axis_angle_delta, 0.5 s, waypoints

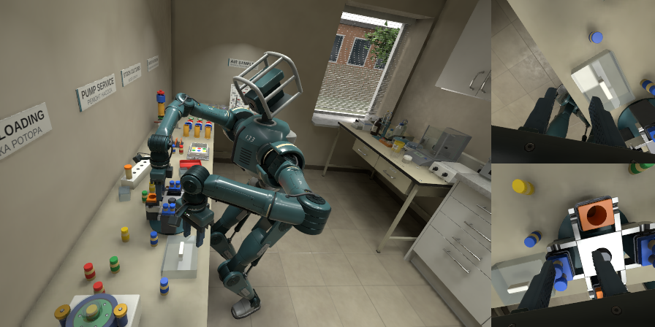R 472 61 181, 1 1 -100, -29 -96 -1, 49. L 407 350 214, -1 -1 -100, 49 -87 0, 44. Base. Camera 534 849 762, -41 -78 -48, -91 39 14

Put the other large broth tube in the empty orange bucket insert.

right position: 7.0 -18.6 0.2; rotation: -0.03 0.10 -0.99 3.9; gripper: 5.0
left position: 0.0 0.0 0.0; rotation: 0.34 0.13 -0.93 0.1
base: 0.0 0.0 0.0
